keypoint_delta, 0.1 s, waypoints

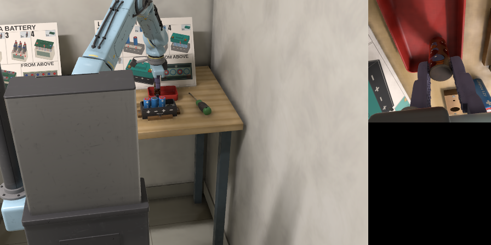R -105 767 1635, 0 100 0, 20 1 -98, 25. Camera 835, 1 50 86, 100 -1 0

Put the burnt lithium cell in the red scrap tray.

R500504500503500487497500513
